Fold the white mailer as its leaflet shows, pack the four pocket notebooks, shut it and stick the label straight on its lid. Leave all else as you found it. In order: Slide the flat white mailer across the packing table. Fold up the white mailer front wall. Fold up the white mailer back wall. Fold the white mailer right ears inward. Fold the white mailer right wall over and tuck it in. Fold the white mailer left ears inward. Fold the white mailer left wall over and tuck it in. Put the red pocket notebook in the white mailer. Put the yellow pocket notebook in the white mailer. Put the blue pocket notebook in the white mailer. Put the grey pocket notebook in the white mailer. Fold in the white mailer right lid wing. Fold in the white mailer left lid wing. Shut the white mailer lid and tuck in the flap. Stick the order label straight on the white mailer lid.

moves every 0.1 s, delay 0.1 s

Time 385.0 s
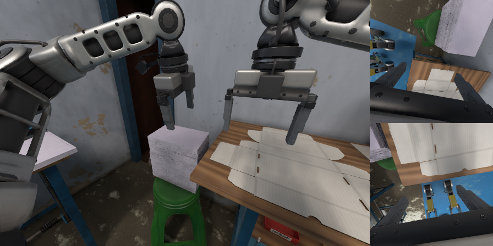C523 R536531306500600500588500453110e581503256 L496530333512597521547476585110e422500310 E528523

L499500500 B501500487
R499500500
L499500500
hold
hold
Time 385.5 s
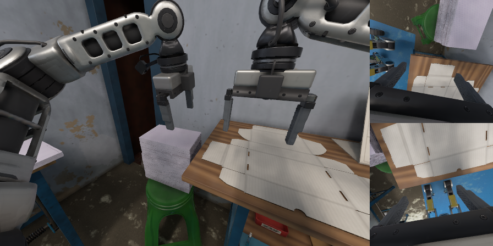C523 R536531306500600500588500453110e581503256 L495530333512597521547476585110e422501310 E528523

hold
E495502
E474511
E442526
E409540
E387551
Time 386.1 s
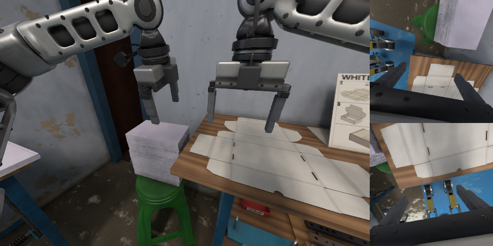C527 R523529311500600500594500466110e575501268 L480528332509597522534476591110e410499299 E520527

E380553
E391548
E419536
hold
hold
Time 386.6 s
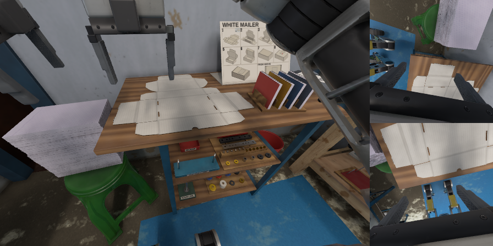C541 R471522313500600500597500523110e538494306 L423521307495597523478476595110e383492241 E486541

hold
hold
hold
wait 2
R514506516502500500488e518495501 L503506513500500500486
R528512532504500501475e535490500 L506513526501500500473
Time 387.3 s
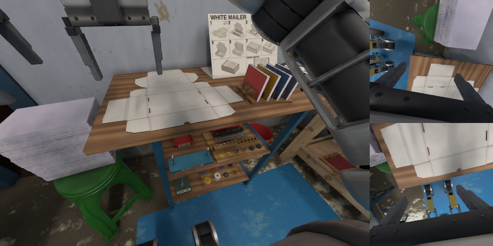C542 R469522313500600500597500525110e536494307 L421521305494597523476476594110e383492239 E485542

R535514539503500502500e539491499 L508517532
R534513538503500501488e535499501 L507516531501500500486
R533512537504500501500 L507515531
R534514538505500501488 L508515531501499501486
R534514538505500501500 L508516530
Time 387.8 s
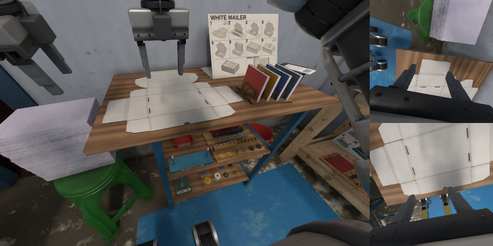C542 R488530334498600508597500525062e558494309 L426530323494597524476475594056e390493253 E485542

R533513537504500501487 L507515530502500500487
R533513537504500501500 L507515530502500500500
R533513538504500501488 L507515530502500500488
R533513537504500501500 L507515530
R532514536504500500489 L506515528501500501488
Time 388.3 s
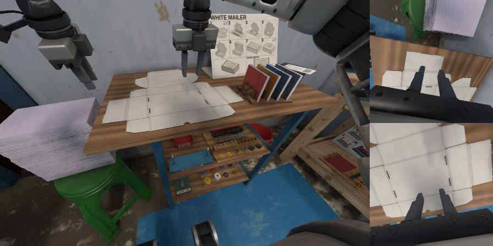C542 R505537353495599515597501526036e568500310 L429538338494596526476473593030e396496263 E485542

R531514536504500501500e513508499 L506515527e518505518
R530513535504500501490 L505515526501500500491
R528513534504500501500 L505514525
R527514533504500501493 L504515524501499500492
R526514532504500500500 L504515523
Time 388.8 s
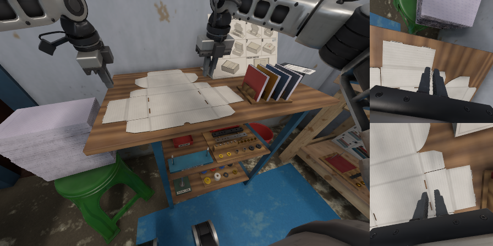C542 R522544372494597521597501526015e575506310 L433546353493596527476472593008e406501273 E485542

R524515530504500500494 L503516520501500501500
R519517528503500501500 L501517517
R515519526502500501500 L499518515501500500500
R506523523 L497519513
R498525518 L497518511
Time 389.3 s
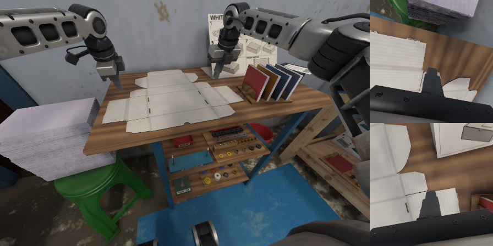C542 R534553388492596526597501526000e573512312 L434555363492596528475471593000e414508280 E485542

R497517509 L498511506
R499505503
R500499500 L500499500
hold
hold
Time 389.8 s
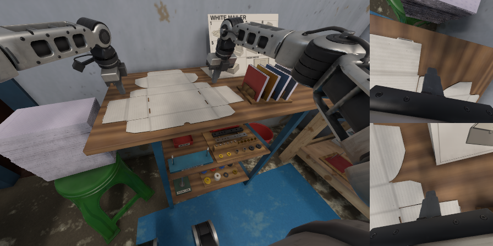C542 R534561393492596527597500526000e569516314 L433560366493596528475471592000e416511282 E485542

R500501500 L501502500
R500503500 L501504500
R500505500 L501505500
R500505500 L500504500
R499505499 L500504500
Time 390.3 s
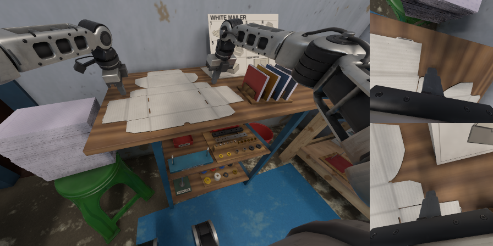C542 R534562393492596527597500526000e569516314 L433562366493596528475471592000e416512282 E485542

R499505499 L500505500
R500505500 L501505500
R500505500 L501505500
R500504500 L501505500
R500506499 L501505500
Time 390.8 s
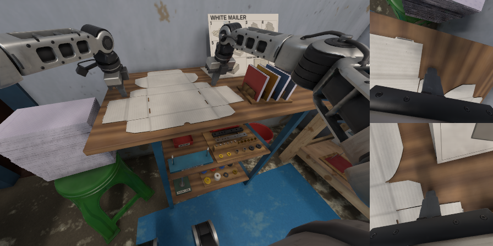C542 R533564393492596527597500526000e570517314 L433564366492596528475471592000e416513282 E485542

R500501500 L500500500
hold
hold
hold
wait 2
R498501496 L504501498
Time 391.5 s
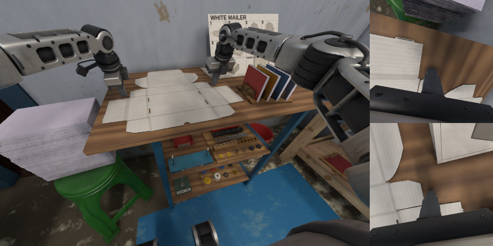C542 R533564393492596527597500526000e570517314 L433564366493596528475471592000e416513282 E485542

R496501492 L508501496
R496501490500500500500 L509501494
R496501490 L507501492
R494501486 L500501488499500500500
R490501481499500499500 L493501482
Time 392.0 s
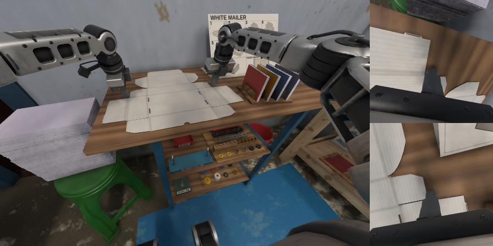C542 R532564389493596528597500526000e573517313 L436564363492596528475471592000e414512281 E485542

R486502475498500499500 L487501475498500499500
R483502470497500500500 L484502470497500499500
R483502468 L484501468
R482502467497499500500 L483501467497500500500e473494477
R482502466497499499500 L483501467496499499500e476494477
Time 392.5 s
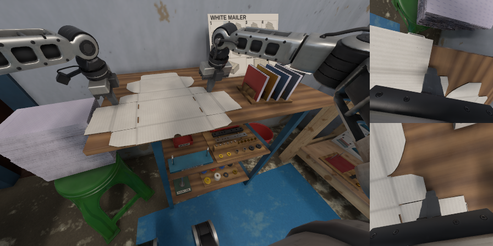C542 R524564375494596525597500525000e579515311 L429564349493596526475473593000e400510272 E485542

R482502467497500499500 L483502468
R482502467497500500500 L483501468497500499500
R483502468497499500500 L484501468
R485502472497499500500 L486501473498500500500
R487502478 L489501479498500500500
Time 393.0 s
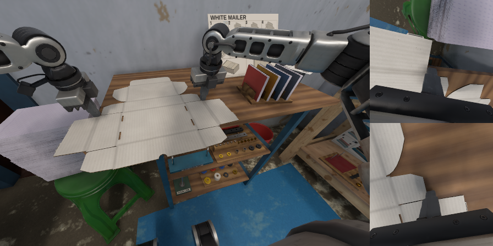C542 R516564358495597522597499526000e581514309 L420564331494597522475477594000e387508259 E485542

R492502487 L494501489498500500500
R497501495
R499499501 L499496502
R501494501498500501500 L497491502
R503485494498501505500 L496482502500500499500
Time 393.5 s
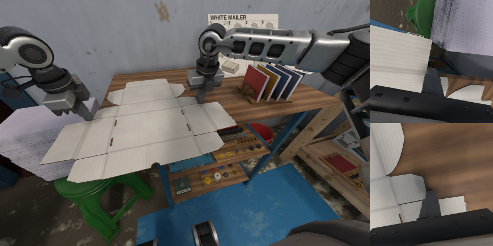C542 R513564353495598520596500526000e581513309 L418563327494598520475479594000e384509255 E485542

R505480485497501509514 L496474502500500497514
R505484477495501513507 L497475502499499493507e500493496
R504491473493502516500 L497482502499499489500e498497495
R503494471493502517500e531508481 L498488502498500487500
R502495471493502517506 L498490503498500486509
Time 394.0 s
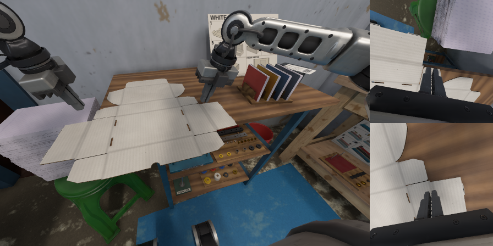C542 R515556342474596512595523523004e591514304 L416552328507598519471484595004e383506253 E485542

R502495471493501517500 L498493503499499486500
R503496472493501517500 L498494503499499486500
R503496472493502517500 L499493502498500487500
R502497473493502516500 L499494502498500488500
R501498483496500510500 L500497501499499492500
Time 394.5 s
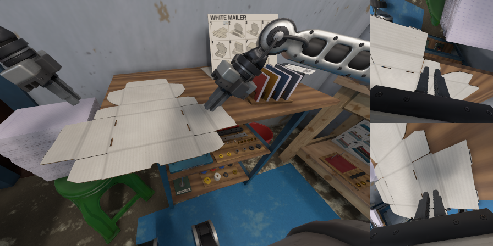C542 R517554326445583503583554515010e607521291 L415548330532594515468495595013e382510252 E485542

hold
R500500500499500500500
hold
hold
hold
R499501500e500504501
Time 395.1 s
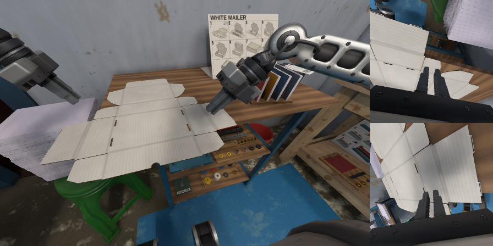C542 R517553324440580500579559513010e611523287 L415548330536592515467498594013e381511252 E485542

Re500509502
Re499514502
Re499514504
Re498518503
Re497517504 Le500499500
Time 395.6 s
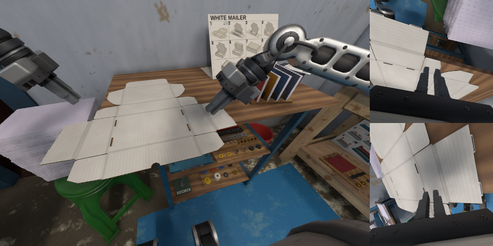C542 R517554324440580500579559513010e610528288 L415548330536592515467497594013e381511252 E485542

Re496519504
Re495518504
Re495518504
R500500500e494518504 L499500500
Re491522505
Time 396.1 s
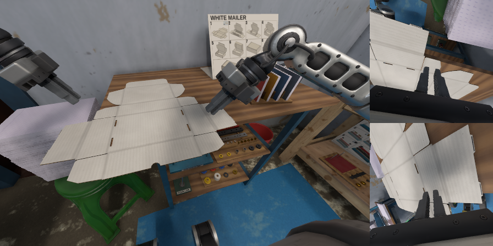C542 R517554324440580500579559513010e608537290 L415548330536592515467497594013e381511252 E485542

Re490523505
Re489522505
Re486524506
Re484525506
hold
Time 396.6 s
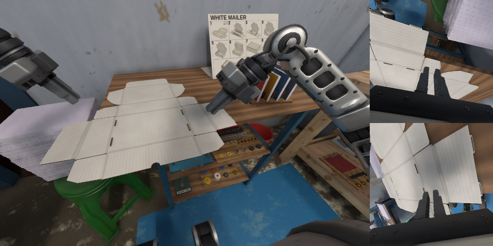C542 R517553324440580500579559513010e602549293 L415548330536592515467498594013e381511252 E485542

Re494506502
hold
hold
hold
R500498487498501507500 L500498502500501494500
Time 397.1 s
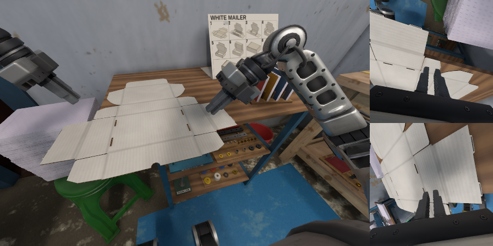C542 R517554324440580500579559513010e599554294 L415548330536592515467497594013e381511252 E485542

R501497474495502515504 L499495504499501488506
R502498470493502517500 L499494504498500487500
R501499472493502517500 L499495503498499487500
R499499472493501517500e516516462 L499496502498499486500
R499500472493501517504e505529462 L499496502499500486506
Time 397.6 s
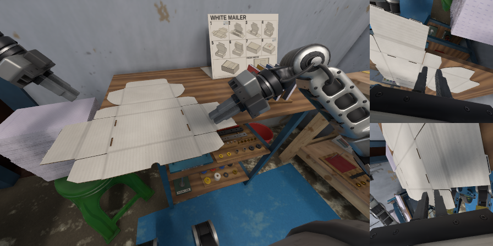C542 R517553312423563496563577505014e609557279 L415545331553584513468506594019e382514254 E485542

R499503473493501517500 L500496503499500487500
R499505473493501517500 L500496503498499487500
R497507474493502517500 L500497503498499486500
R495510475493502517506 L500498502498500486506
R493514476493501517500 L500498502498500487500
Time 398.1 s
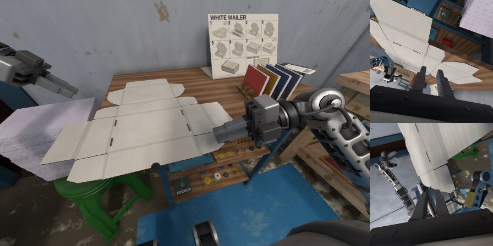C542 R516554297406534493535594493018e607576255 L414543333573568511470517594025e382519256 E485542

R491517477493501517500 L501499503498499487500
R488519479494501516500 L501499503499499487500
R486518485494501514500 L501500503499499487509
R485512502496501508500 L502500503498500486500e504518508
R484506517 L502502503498500486500
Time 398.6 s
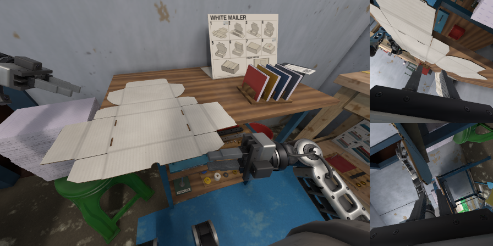C542 R511563285400502493504598480024e592589228 L415543334587548510474527593040e383525259 E485542

R486502523 L502503504498499487500e505518507
R489500522 L502502503498499488500e506519506
R493500514 L501501502499500492500
hold
hold
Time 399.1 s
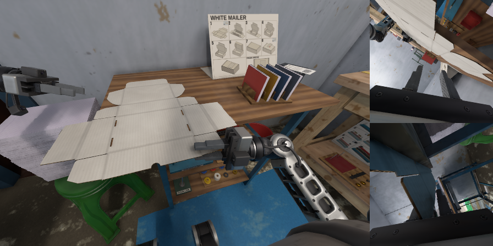C542 R504565295400500493502598479024e588593239 L416544336596528509481535592040e387535263 E485542

hold
R499505500500500501500 L501501501499499494500
R498511500 L502502503499499489506
R498512500500500502500 L502503504498500487500e510516508
R499511502499500504500 L502501503498500487500e511519508
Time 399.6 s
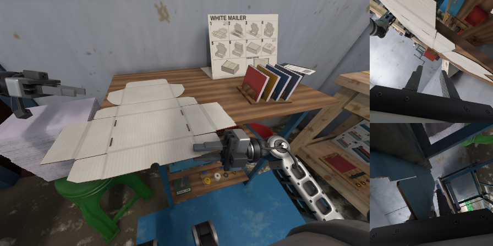C542 R503567295400499494501598479025e587593238 L416544336598519510483538591047e388537264 E485542

R499511503499499504500 L501502502499499492500
R499510503499499504500 L500500500500500497500
R499509504499499503500
R499508504500499502500
R499505503500499501500
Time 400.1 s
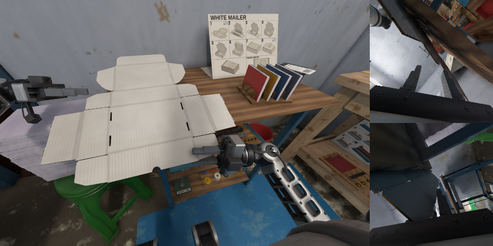C542 R503573296401492492494597478024e583595236 L416544337599507510488541590046e390542266 E485542

R500502501
hold
hold
L515501502
L530501503e497517492
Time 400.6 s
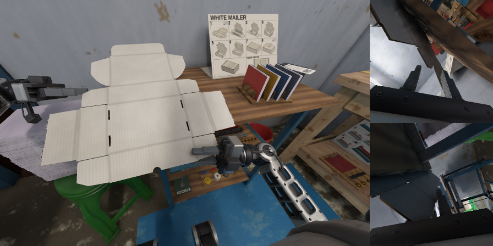C542 R503574297401491491493597478024e582596236 L416544337599507509488541590046e390542266 E485542

L534501503e501521494
L533500504e502515496
L534500504
L532501503
L519501502
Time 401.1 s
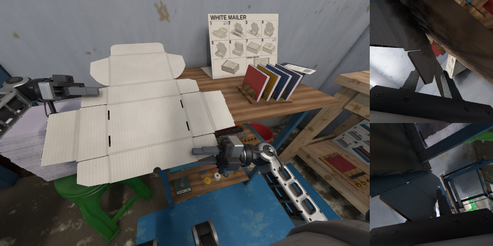C542 R503574297401491491493597478024e583596236 L436544339599507509488541590046e391551263 E485542

hold
hold
L500500500500500500480
hold
hold
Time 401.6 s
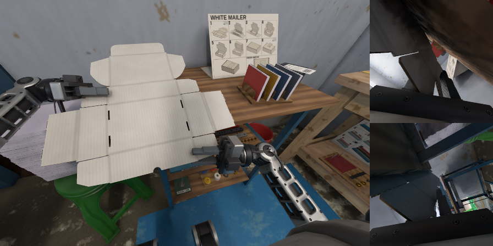C542 R503574297401491491493597478024e583596236 L439545339599507509488541590027e391551263 E485542

hold
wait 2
R500495498493501497500 L500500499502500501500
R500490496486501495493 L500499498504499503491
R500487496483500494500 L501499498505499503500
R501487496483500494500 L501500498505499503500
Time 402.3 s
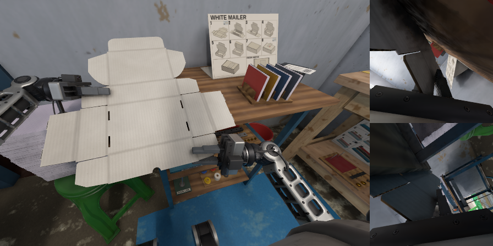C542 R503571296400495493498594465019e585594236 L439544339599509511487537592019e390551262 E485542

R501487498483500494500 L501500497506499503500
R500487499483500494493 L502500496506499503494
R499487501483500494500 L502501496505499503500
R499487501482500493500 L502502496506499502500
R498487503482500493500 L503503495506499502500
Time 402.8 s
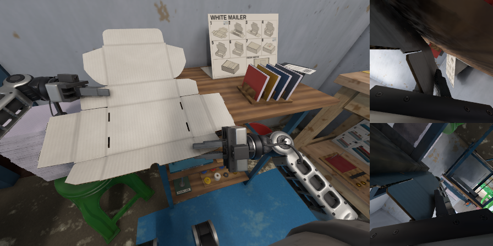C542 R503564295400505493508577437015e594589242 L439544337598513514483528594017e388551259 E485542

R498487504483500494495 L504503495506499503493
R497488505483499495504 L505503494506500503500
R497488506482499495500 L503504494506499503500
R497489507482499494500 L504505494506499502500
R497490508483500493505 L504505493506499502495
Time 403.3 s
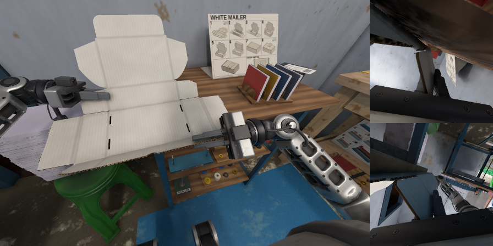C542 R503557297402514488517551416010e600583255 L439546335597516519479517596013e385553255 E485542

R496491509485503489500 L505506493506499502500
R496492510486505483500 L503505493506499502500
R497493511486505479500 L503507493506499502500
R497494511487503478500 L504507493506499502500
R497495512487501478500 L504508492505499502500
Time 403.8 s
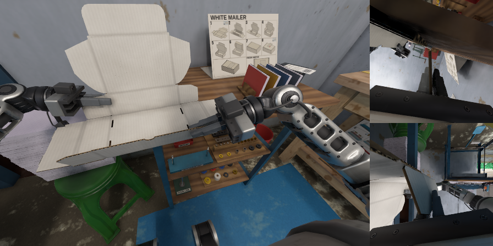C542 R501553302408538486523520405006e605569273 L441549331596517523475506597008e383556249 E485542

R495496512488499477514 L503507492505499502500
R486496511495500476508 L503504495
R476496510503500476518
R469497511505500484500 L502501499
R464500512502501494505
